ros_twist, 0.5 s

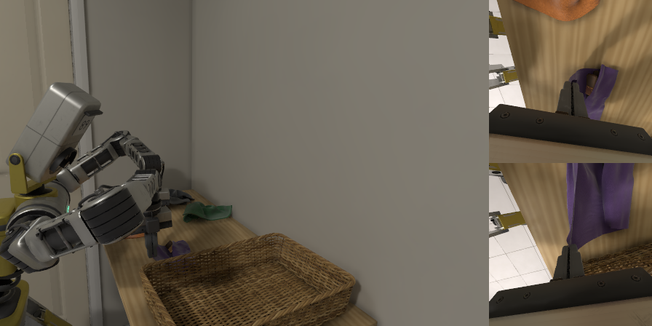R 322 -164 88, 5 0 -100, 100 6 5, 2. L 356 25 90, 0 0 -100, 99 -13 0, 2. Base. Camera 181 -1028 532, 43 88 -21, 90 -43 4

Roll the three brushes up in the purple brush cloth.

right_twist: {linear: {x: -0.041, y: 0.008, z: -0.060}, angular: {x: -0.01, y: 0.09, z: 0.00}}
right_gripper: {position: 0.000}
left_twist: {linear: {x: -0.075, y: 0.011, z: -0.061}, angular: {x: 0.00, y: 0.01, z: 0.27}}
left_gripper: {position: 0.000}
cmd_vel: {linear: {x: 0.000, y: 0.000}, angular: {z: 0.000}}
